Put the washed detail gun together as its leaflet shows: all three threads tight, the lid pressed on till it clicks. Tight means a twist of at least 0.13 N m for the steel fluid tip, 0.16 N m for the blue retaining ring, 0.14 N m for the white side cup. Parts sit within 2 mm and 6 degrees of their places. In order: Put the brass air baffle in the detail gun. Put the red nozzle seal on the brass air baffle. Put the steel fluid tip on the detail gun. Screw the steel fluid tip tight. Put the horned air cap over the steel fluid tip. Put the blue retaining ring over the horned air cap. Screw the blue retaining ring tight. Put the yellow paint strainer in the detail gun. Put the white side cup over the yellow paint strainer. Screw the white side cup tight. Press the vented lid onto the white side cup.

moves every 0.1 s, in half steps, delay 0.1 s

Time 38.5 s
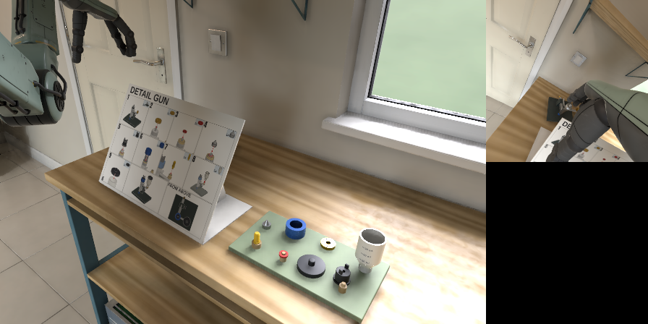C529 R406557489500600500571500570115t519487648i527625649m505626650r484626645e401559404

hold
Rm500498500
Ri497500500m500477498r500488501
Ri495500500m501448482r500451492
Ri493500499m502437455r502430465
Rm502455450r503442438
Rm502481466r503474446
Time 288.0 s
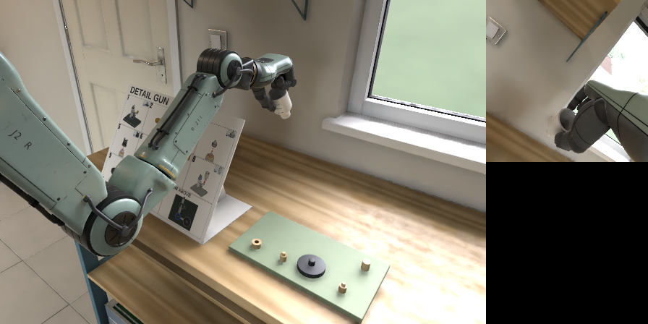C529 R520575468536583543553444564030t519522649i520588650m508554576r487552568e446589363

R431480578485490514500
R427482576482490513500
R425484573481492514500
R424488572481492514500
R422494570481490514500t500511499i501491499
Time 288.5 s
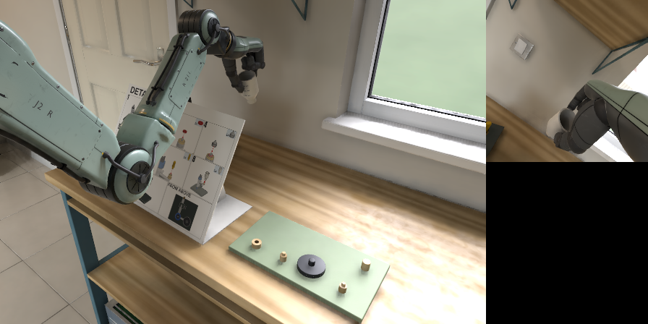C529 R499570489522592531553462576030t521522648i520587650m508554576r487552568e446577384

R420500567480492513500
R420512559478492514500
R425524550478492514500
R449530535478492514500
R474532519480494513500
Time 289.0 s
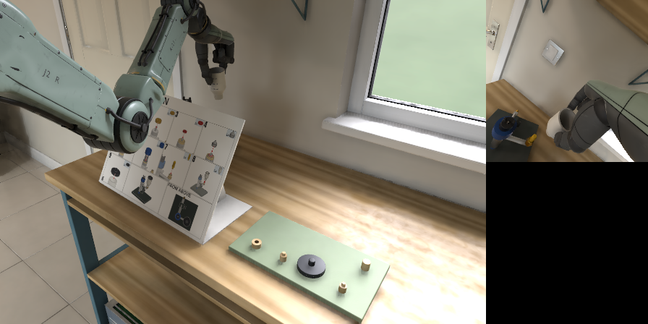C529 R478574505508599512550486585030t520523649i520588650m508554576r487552568e442564399

R493526508486496511500
R500518500492498506500
R502508499
hold
Rt499510498i501489498
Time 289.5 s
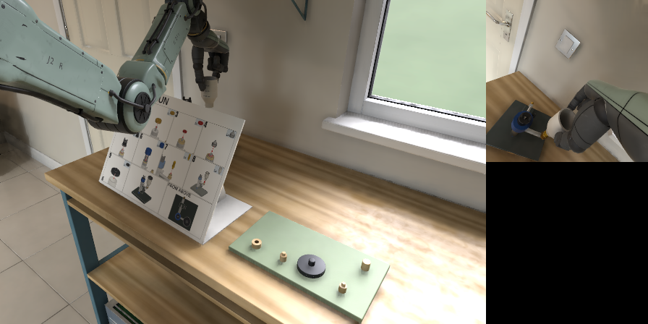C529 R476580506501600502549497587030t520523649i520588650m508554576r487552568e443561402

hold
hold
R502502499
R502506499
R502510499
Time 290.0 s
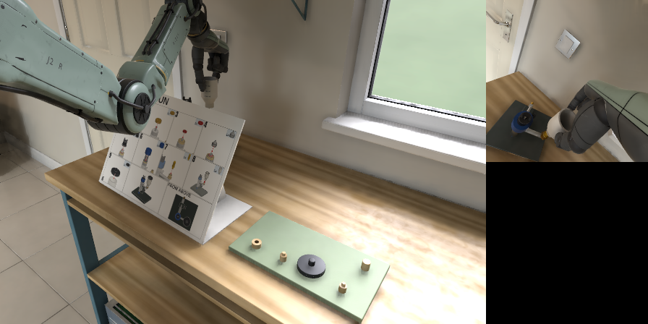C529 R476580506502600503549497587030t519522648i519588650m508554576r487552568e443561401

R500510500
R500510500
R500508500501498502500
R500508500
R500508500500500500500
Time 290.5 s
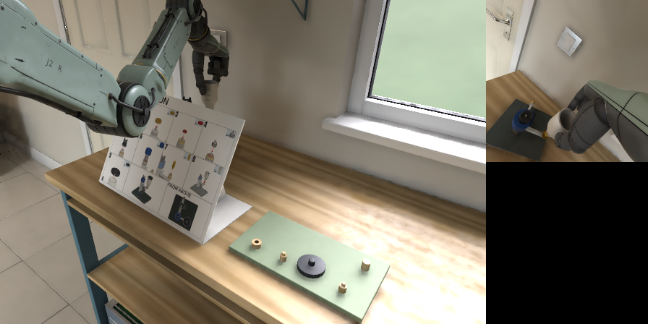C529 R476583506501600503548497588030t519522648i519588650m508554576r487552568e443562401

R500510500
R500510500
R500510500
R500510500
R499510498
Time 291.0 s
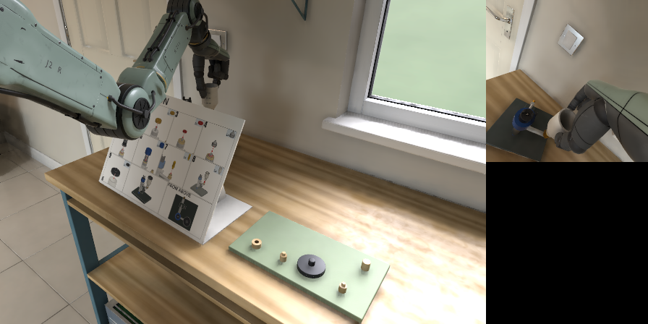C529 R476585506501600503548497588030t519522648i519588650m508554576r487552568e443563400

R499510498
R500510500
R500510500
R500510500
R500508500
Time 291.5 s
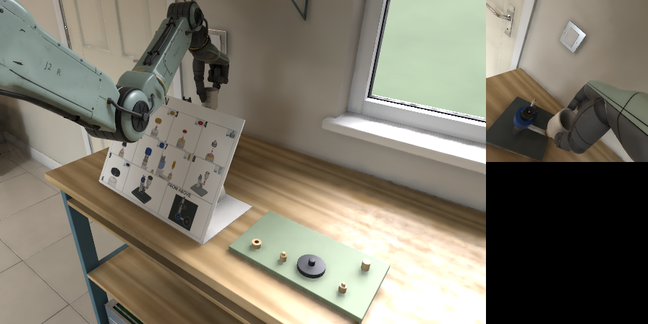C529 R476588506501600503548497588030t519522648i519588650m508554576r487552568e442564399

R500508500
hold
hold
Rt501506499i501494499m500500501r500500501
Rt500498500i500502500m500500502r500499502
Rt499495500i500505500m500500503r500499503
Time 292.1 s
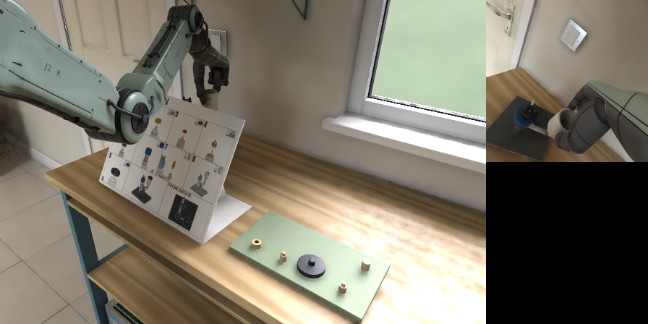C529 R476590506501600503548497588030t519522648i519588650m508554577r487552568e442565399

Rt494496500i506503500m500500503
Rt485501500i515499500m500500503r500500502
Rt478507500i521493500r500500502
R502498499t480511500i519490500m500500502
Rt490510500i510491500r500500502
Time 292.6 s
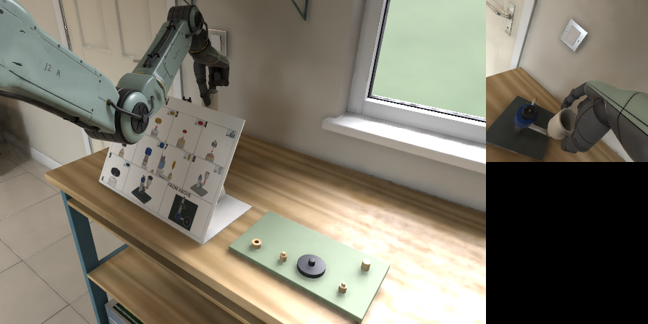C529 R476590506501600503548497588030t500522649i538587650m508554581r487551572e442565399

Rt500510500i501491499m500500502
Rt505510501i495491499
Rt507506501i495493499
Ri495495499r500500501
Rt508503500i494496499m500500501
